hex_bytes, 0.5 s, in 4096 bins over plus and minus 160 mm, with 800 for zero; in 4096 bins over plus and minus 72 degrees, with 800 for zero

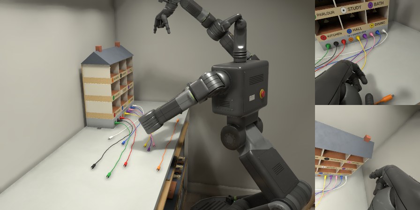R 24 55 1627, 1 100 0, -69 1 73, 72, tips 15 -12 123, 15 106 124, 6 44 74, -10 40 66, -21 39 60. L 102 533 1538, 13 87 47, 96 1 -28, 11, tips 17 -29 106, 17 -66 108, 6 -43 74, -10 -40 66, -21 -39 59. Base. Camera 602, 0 30 95, 100 1 0

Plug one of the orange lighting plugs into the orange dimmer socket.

8047FD80480080080040580080080080080080080080080080080080080080080077C82F96A8038177F7E30800800800800800800800800800800800800800800800800800800
